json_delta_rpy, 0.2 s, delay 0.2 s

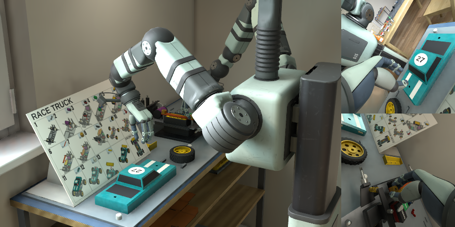R 431 -301 109, 0 0 -100, 89 46 0, 14, tips 12 26 104, 20 52 106, 5 54 105, -8 34 55. L 433 52 150, 0 -1 -100, 97 -24 1, 24, tips 13 -21 104, 20 -57 106, 5 -57 106, -9 -34 55. Base. Camera -377 1283 772, 46 -82 -35, -87 -49 -1

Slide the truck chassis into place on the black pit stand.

{"right": {"position": {"x": 0.2, "y": 0.6, "z": -0.3}, "rotation": {"roll": 0.1, "pitch": 0.0, "yaw": -1.7}, "grip": 0.00, "thumb": {"thumb_x": 0.5, "thumb_y": 6.9, "thumb_z": -4.0}, "index": {"index_x": -0.3, "index_y": -3.2, "index_z": -1.3}, "middle": {"middle_x": -0.4, "middle_y": -3.0, "middle_z": -1.5}, "ring": {"ring_x": 0.0, "ring_y": 0.0, "ring_z": -1.5}}}
